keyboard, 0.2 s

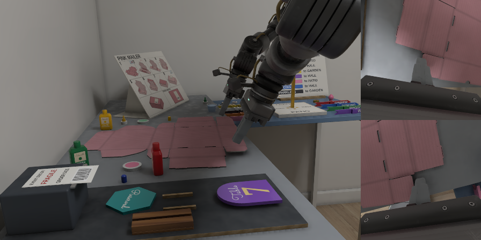R 149 273 1170, -44 90 -6, 2 8 100, 0. L 138 251 768, -44 89 15, 2 -16 99, 0. Base. Camera 305, -1 25 97, 100 5 0

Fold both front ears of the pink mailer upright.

R> a1 f11 s4 i3 L> f20 s9 k5
